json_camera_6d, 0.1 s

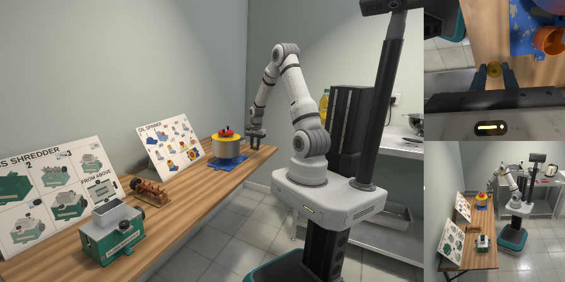R 262 40 1365, 1 94 33, -82 -18 55, 28. Base. Camera 542, -2 -95 -31
{"arm": {"position": [0.262, 0.040, 1.365], "rotation": [-0.578, 0.274, -0.769, -0.816, -0.178, 0.550], "gripper": 0.028}, "base": [0.000, 0.000, 0.000]}

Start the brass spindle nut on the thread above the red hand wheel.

{"arm": {"position": [0.236, -0.005, 1.342], "rotation": [-0.443, 0.297, -0.846, -0.896, -0.135, 0.422], "gripper": 0.023}, "base": [0.000, 0.000, 0.000]}
